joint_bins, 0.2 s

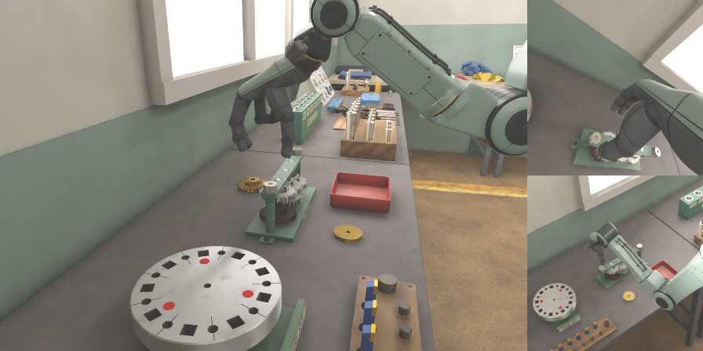R joints -18 19 108 -18 -94 25, 647 134 192, 0 1 -100, 97 -24 0, 73, tips 20 5 149, 30 96 150, 8 100 150, -14 48 79. Torso joints 743. Base. Camera 417 767 395, 32 -87 -37, -94 -34 -1

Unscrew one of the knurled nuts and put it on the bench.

145 123 135 130 128 124 127 128 134 128 128 127 128 128 123 128 128 128 128 128 128 128 128
